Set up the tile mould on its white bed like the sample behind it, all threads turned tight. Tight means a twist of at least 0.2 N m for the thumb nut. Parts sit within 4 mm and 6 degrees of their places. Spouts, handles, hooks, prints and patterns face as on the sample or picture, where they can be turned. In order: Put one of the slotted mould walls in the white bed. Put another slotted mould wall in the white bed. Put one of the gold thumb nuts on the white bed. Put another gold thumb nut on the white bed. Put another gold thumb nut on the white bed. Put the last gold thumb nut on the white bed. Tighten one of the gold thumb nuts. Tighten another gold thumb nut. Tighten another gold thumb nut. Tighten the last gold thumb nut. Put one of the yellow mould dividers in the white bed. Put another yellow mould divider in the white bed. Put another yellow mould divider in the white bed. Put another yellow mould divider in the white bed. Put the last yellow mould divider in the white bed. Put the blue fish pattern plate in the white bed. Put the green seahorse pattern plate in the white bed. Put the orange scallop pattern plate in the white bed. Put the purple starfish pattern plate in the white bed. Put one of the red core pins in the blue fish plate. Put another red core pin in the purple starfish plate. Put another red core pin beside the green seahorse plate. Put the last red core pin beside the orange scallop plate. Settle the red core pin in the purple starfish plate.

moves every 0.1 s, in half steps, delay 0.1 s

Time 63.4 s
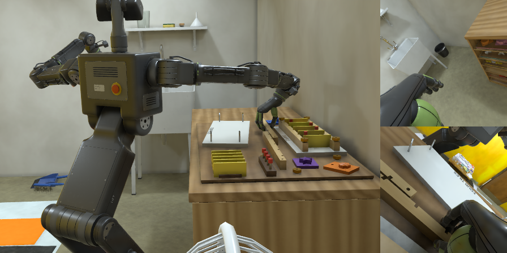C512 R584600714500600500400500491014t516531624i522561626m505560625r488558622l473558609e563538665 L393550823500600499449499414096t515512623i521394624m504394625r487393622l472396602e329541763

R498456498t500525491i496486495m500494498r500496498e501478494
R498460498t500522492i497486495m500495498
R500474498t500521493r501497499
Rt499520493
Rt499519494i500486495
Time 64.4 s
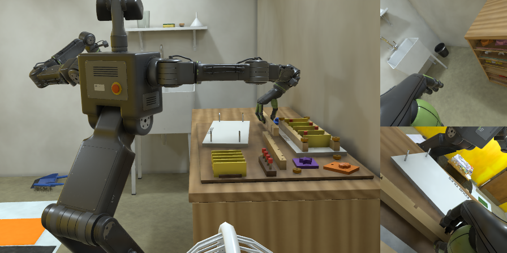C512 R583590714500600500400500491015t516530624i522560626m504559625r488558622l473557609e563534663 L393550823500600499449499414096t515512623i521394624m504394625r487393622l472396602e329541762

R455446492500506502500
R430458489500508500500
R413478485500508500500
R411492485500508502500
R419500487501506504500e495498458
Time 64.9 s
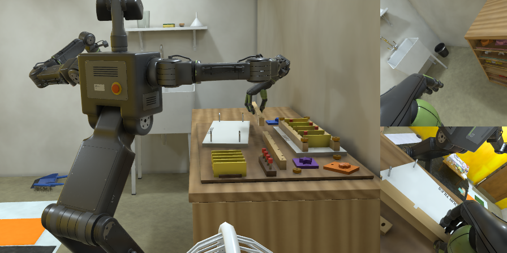C512 R569580712499600500400499497015t516530624i522560626m504559625r488558622l473557609e563531651 L393550823500600499449499414096t515512623i521394624m504394625r487393622l472396602e329541762

R439508491499504504500 Le503506503
R462510494500504502500
R483508496
hold
R498498498
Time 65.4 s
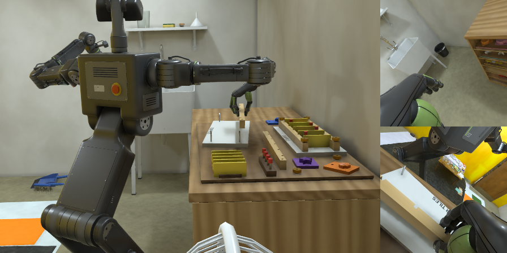C512 R555581711498600500400498501015t515530624i522560626m504559625r488558622l473557609e563532643 L393550823500600499449499414096t515512623i521394624m504394625r487393622l472396602e330542763

hold
hold
hold
R499504496500504498500
R497508497500508498500
R497506497500508498500
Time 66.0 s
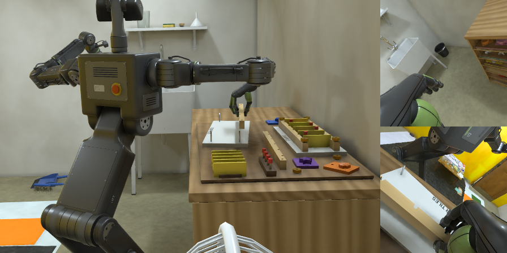C512 R555583711498600500400498503015t515530624i522560626m504559625r488558622l473557609e562532642 L393550823500600499449499414096t515512623i521394624m504394625r487393622l472396602e330541763

R500500498
R500498498502500500500
hold
hold
R500500498
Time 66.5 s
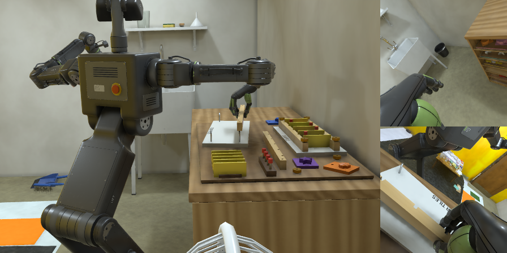C512 R555583710499600501400499505015t515530624i522560626m504559625r488558622l473557609e562532642 L393550823500600499449499414096t515512623i521394624m504394625r487393622l472396602e330541763

R500502498
R500504498e502496502
R500506498e502496502
R498506498e502500502
R498506498e502502502
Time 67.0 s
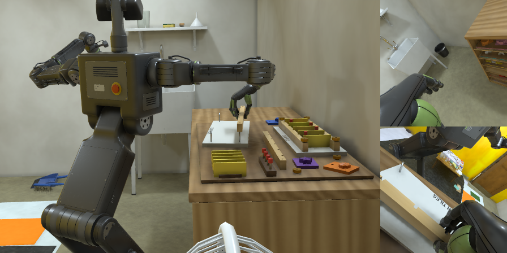C512 R555585711499600501400499505015t515530624i522560626m504559625r488558622l473557609e562532642 L393549823500600499449499414096t515512623i521394624m504394625r487393622l472396602e329541763

R500502498e500500500
Re500498500
hold
hold
hold
R500510498
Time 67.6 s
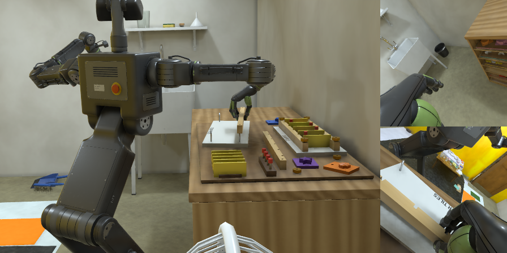C512 R555586711499600501400499505015t515530624i522560626m504559625r488558622l473557609e562532642 L393550823500600499449499414096t515512623i521394624m504394625r487393622l472396602e329541763

R500524498
R500532498
R500530498
R500524498
R500518498
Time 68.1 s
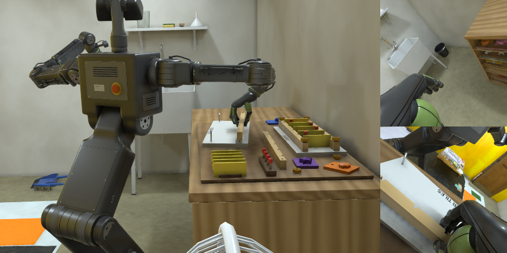C512 R555593711499600501400499505015t515530624i522560626m504559625r488558622l473557609e562534643 L393550823500600499449499414096t515512623i521394624m504394625r487393622l472396602e329541763

Rt499522492
R499502496
R500500498
hold
R500500498t499517495i499489496m501496498r500498499
Rt500506499i500496499m500499500r500499500
R500498498t500499500i500501500m500501500r500501500l500501500
Rt500497500i500503500m500503500r500503500l500504500
Rt500495500i500505500m500505500r500505500l500506500
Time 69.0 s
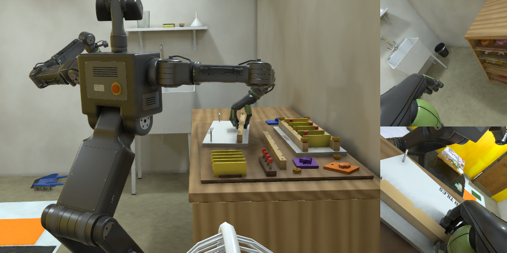C512 R555595711499600501400499505017t515529625i522561626m504560625r488558622l473558609e562534643 L393550823500600499449499414096t515512623i521394624m504394625r487393622l472396602e329541763

Rt500493499i500509499m500509500r500510500l500510500
Rt500496500i500507500r500510500l500509500 L500498498
Rl500509500
R500496498t500501500i499501500
R500482498
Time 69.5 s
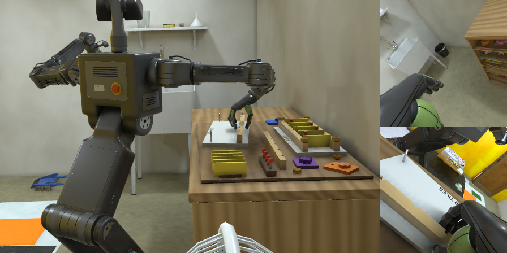C512 R555595711499600501400499505032t515523624i522570625m504569625r488570622l473570609e562534643 L393550823500600499449499414096t515512623i521394624m504394625r487393622l472396602e330541763

R499464496t499500500m500501500r500501500l500502500
R499450494t500499500
R502448483
R512460452
R521476421500498500500
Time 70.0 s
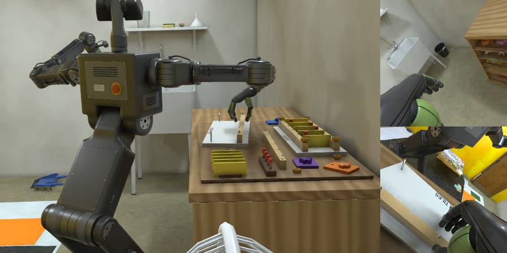C512 R555586709499600501400499505033t515523624i521570625m504571625r488571622l473573609e562533641 L393550823500600499449499414096t515512623i521394624m504394625r487393622l472396602e330541763

R526488404500496500500
R528496397500496500500
R528500397498496500500
R527500400498496500500
R527500402500494500500
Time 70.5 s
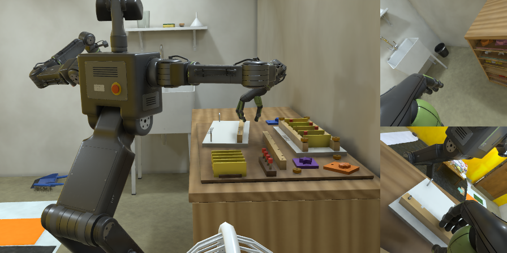C512 R562583684499600501400499502033t515522624i521570625m504571625r488571622l473573609e556532622 L393550823500600499449499414096t515512623i521394624m504394625r487393622l472396602e329541763

R527498400e467504446
R527498400498496498500e466508450
R527500400498496498500e468508456 Le502500502
R527500402498496500500e471500461
R528504404500496500500e472482467 Le497496497
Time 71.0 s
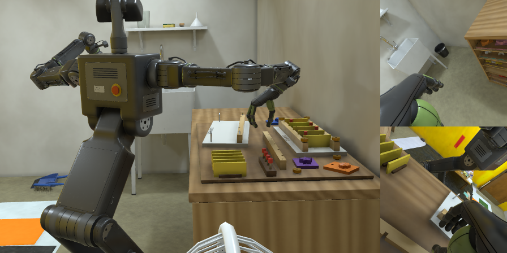C512 R569583657500600501400500498033t515522624i521570625m504571625r488571622l473573609e546533607 L393550823500600499449499414096t515512623i521394624m504394625r487393622l472396602e330542763

R524518415498496500500e476474477
R520528432e487472489
R512530460500498498500
R505526485500498498500
R501516496
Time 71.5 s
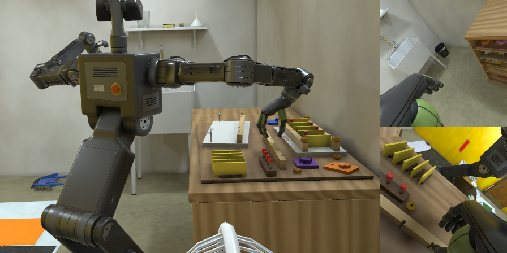C512 R575588636500600501400500495033t515522624i521570625m504571625r488571622l473573609e541528601 L393550822500600499449499414096t515512623i521394624m504394625r487393622l472396602e330542763

R500504500
hold
hold
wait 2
R499498504
hold
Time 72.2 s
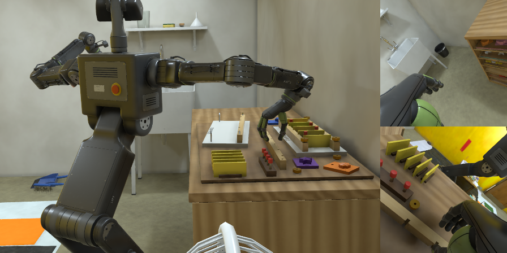C512 R575590636500600500400500495033t515522624i521570625m504571625r488571622l473573609e541528601 L393549823500600499449499414096t515512623i521394624m504394625r487393622l472396602e330542763

hold
R500500500
hold
R500502500
R500514500
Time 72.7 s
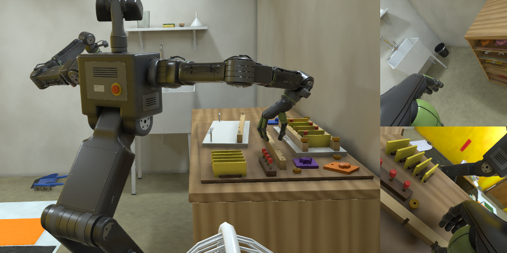C512 R575591636500600501400500495033t515522624i521570625m504571625r488571622l473573609e542528601 L393550823500600499449499414096t515512623i521394624m504394625r487393622l472396602e330542763

R502528498
R502534498
R500532500
R500526500
R500520500t500506500i500495500m500495500r500494500l500494500
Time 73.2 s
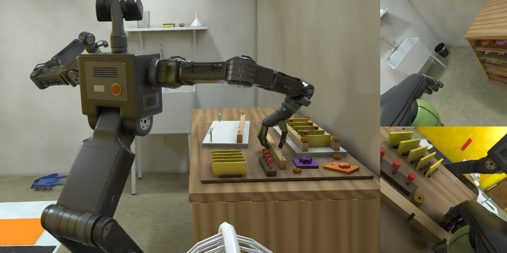C512 R576599636500600500400500495033t515522624i521570625m504571625r488571622l473573609e543528603 L393549823500600499449499414096t515512623i521394624m504394625r487393622l472396602e330542763

R498512500t500512500i500489500m500489500r500488500l500488500
Rt500512500i500489500m500489500l500488500
Rt500509498i500496499m500498499r500495500l500495500
R500498500t502519492i500492496m500499498
Rt504532485i500485494m501496497
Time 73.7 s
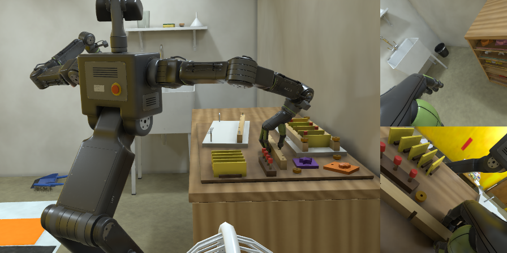C512 R576601636500600500400500495017t515531625i521563626m504563625r488561622l473562609e543529603 L393550823500600499449499414096t515512623i521394624m504394625r487393622l472396602e330542763

Rt504532485i499482493m501493497r500496498
Rt503531485i499478492m500490496r501492497l500498500
Ri499477491m500489496
Rt503531485
Rl500499500
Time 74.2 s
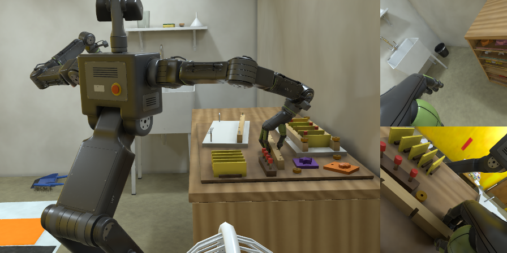C512 R576601636500600500400500495014t517534623i522564625m504562624r488561622l473561609e543529603 L393549823500600499449499414096t515512623i521394624m504394625r487393622l472396602e330542763

hold
hold
hold
R500494500
R500480500i497479492m500492497
R500464500t501531485i497480492
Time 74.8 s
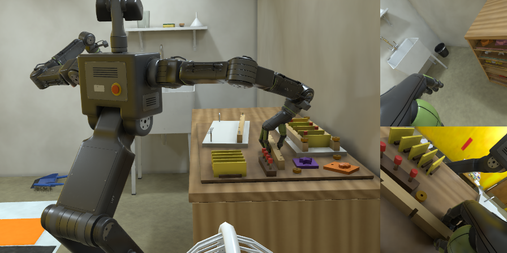C512 R576600636500600500400500495014t517534623i523563625m504562624r488560622l472561609e543528603 L393549823500600499449499414096t515512623i521394624m504394625r487393622l472396602e330542763

R498458502
R498460502
R498474500
Rt501530486r500496499
hold
